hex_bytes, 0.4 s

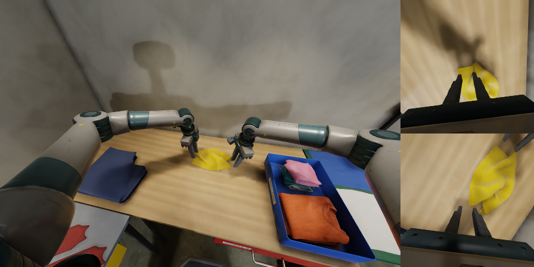R 191 605 458, -11 99 6, -16 -8 98, 32. L -33 603 518, 15 99 1, 34 -6 94, 32. Base. Camera 675, 0 65 76, 100 0 0

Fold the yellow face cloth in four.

81D8328298047EC793C087D779F82C7E8856916C0F800800800
